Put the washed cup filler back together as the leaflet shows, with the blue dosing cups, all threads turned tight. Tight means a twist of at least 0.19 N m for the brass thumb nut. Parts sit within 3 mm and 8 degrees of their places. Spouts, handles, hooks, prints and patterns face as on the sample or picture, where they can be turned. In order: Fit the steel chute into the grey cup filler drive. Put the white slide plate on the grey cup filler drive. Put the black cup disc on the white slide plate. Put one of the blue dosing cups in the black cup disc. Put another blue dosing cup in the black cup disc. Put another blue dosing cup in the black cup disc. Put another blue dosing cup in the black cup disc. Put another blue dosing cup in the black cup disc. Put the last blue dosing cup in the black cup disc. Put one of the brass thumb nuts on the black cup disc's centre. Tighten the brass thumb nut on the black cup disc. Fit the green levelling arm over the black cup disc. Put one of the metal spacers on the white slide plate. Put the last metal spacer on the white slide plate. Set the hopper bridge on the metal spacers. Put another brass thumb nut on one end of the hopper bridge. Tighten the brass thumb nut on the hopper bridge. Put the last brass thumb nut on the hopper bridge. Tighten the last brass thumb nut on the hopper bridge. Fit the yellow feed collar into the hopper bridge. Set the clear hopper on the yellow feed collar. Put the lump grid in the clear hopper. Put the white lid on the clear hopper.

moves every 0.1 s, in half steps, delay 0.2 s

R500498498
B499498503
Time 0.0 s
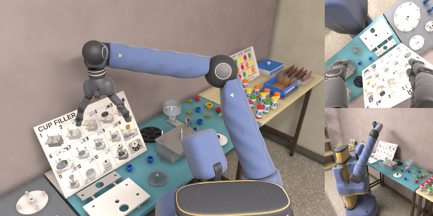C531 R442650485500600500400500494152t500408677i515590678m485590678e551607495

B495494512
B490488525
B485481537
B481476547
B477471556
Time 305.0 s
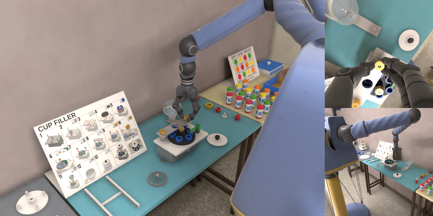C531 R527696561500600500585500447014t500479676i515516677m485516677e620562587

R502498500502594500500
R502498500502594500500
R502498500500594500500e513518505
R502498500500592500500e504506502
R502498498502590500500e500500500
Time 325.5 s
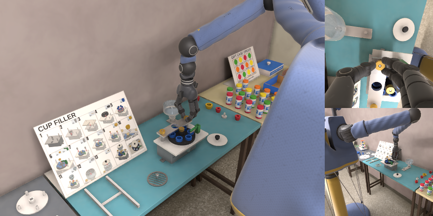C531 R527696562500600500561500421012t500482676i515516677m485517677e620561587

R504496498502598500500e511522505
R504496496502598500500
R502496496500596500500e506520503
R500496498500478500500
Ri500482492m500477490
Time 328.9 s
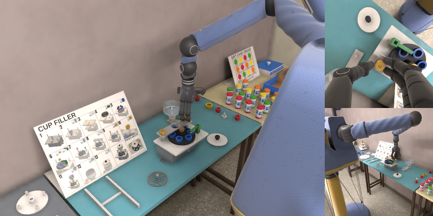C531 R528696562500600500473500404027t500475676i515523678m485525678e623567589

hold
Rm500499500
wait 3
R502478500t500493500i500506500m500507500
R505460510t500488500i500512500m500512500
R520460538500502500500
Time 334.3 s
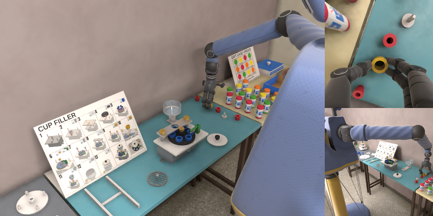C531 R569732650499600500457499410033t500472676i515529678m485527678e645591590

Rt500512496i500489497
hold
R500494498t500513496i500489497
R500476496t500514496i500488497m500489497
R500452496
R497424494e508466499
R495404490t500515495e508454497
R492396481i500487496m500488496
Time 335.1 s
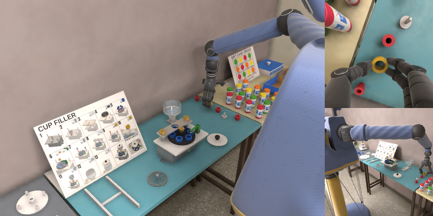C531 R569725650499600500457500410033t500472676i515529678m485526678e648586590

R487392471498502498500t500517494i500486496m500487496
R480398460
R470406449
R463422434498502498500e494468499
R455434420e490470499
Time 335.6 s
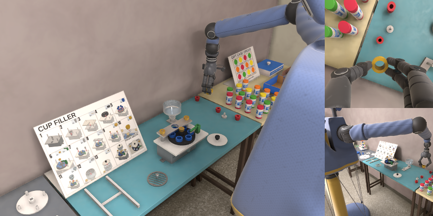C531 R566698643499600500456500410033t500472676i515529678m485526678e654574588

R450454413e484478500
R450470407e478488500
R448482405
R445490401498502500500
R445496401
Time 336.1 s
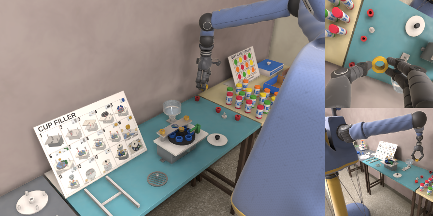C531 R553685621500600500455500411033t500472676i515529678m485526678e651568588

R445496403e452492503
R447498403e446472500
R447496401498502498500e439472498
R447496403e444488500
R445498403e442500500
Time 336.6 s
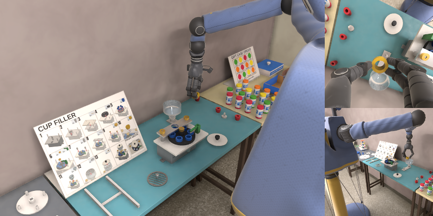C531 R538684595500600499454500411033t500472676i515529678m485526678e638563588

R447498403e442504500
R447500403e438504499
R445502403500502500500e433506497
R445506403e429510496
R450512407e429514494
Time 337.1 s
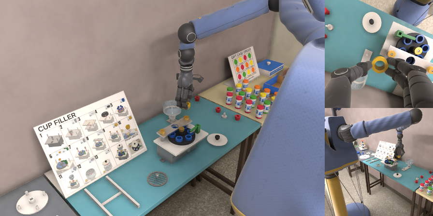C531 R524685568501600499453500412033t500472676i515529678m485526678e620562587

R455520416e437518495
R470526443e455520497
R484524467498502500500e478520500
R495514487e492514501
hold
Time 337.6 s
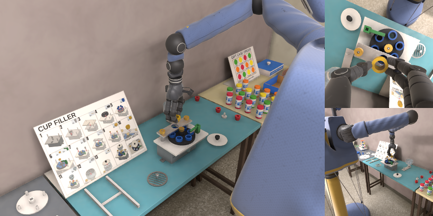C531 R512690548502600499452500412033t500472676i515529678m485526678e604565586

hold
R500496496
R500498496
R500502496
R500506496
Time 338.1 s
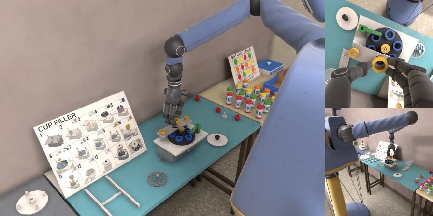C531 R512692547501600498452499412033t500472676i515529678m485526678e604566586

R500506496
R500506498
R500508498
R500508496
R500508496
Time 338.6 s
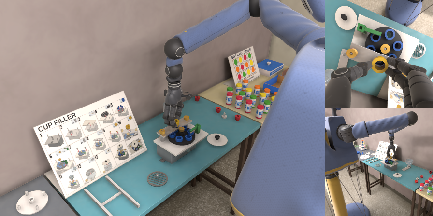C531 R512694547501600498452499412033t500472676i515529678m485526678e603567586

R500506496
hold
hold
hold
R500498498t500508497i500493498m500493498
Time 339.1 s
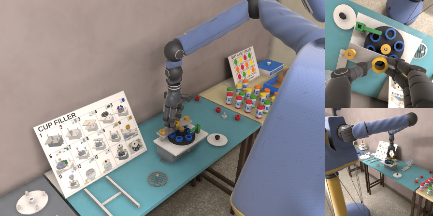C531 R512696547501600498452499412033t500472676i515529678m485526678e603569586

Rt500501500i500499500m500499500
Rt500499500i500501500m500502500
Rt500498500i500503500m500503500
Rt500497500i500504500m500504500
Rt500495500i500505500m500506500
Ri500503500
Ri500501500
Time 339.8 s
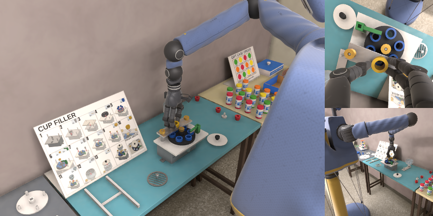C531 R512696547501600498452499412040t500468677i515532678m485530678e603569586

hold
hold
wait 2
R500478498t500491500i500508500m500509500
R501460508t500483500i500516500m500517500
R500460540t500476500i500524500m500524500
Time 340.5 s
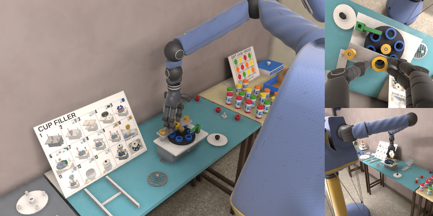C531 R512695548501600498452499412050t500463677i515536678m485536678e603568586

R500472574t500474500i500526500m500526500e528484503
R500482593500502500500
R499490599
R499494601502502502500
R499496601e514502502
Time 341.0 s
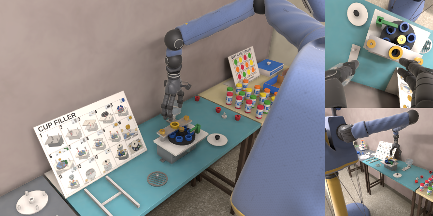C531 R512688568501600498451499413111t500432677i515566678m485566678e610564587

R501498599502502500500i500501500e506502501
R499502599504504500500e502508502
R498508597e498514502
R500518595502502502500e488518501
R499534585502502502500
